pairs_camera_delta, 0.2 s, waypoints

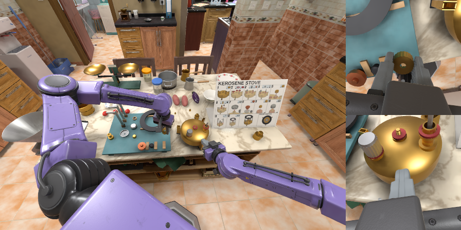R 167 146 678, -27 -26 93, 95 -25 21, 0. L -45 85 691, 0 66 75, 94 26 -23, 31. Base. Head 31 49. Camera 701, 0 -66 -75

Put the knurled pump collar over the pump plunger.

R: position x=+0 y=+2 z=+3 rotation rx=-0.5 ry=+0.0 rz=+0.0 | L: position x=+70 y=-21 z=-8 rotation rx=+0.0 ry=-13.7 rz=-15.7 grip=-10 | base forward=+0 left=+0 turn_left=+0.0 | head pan=-0.1 tilt=+0.0
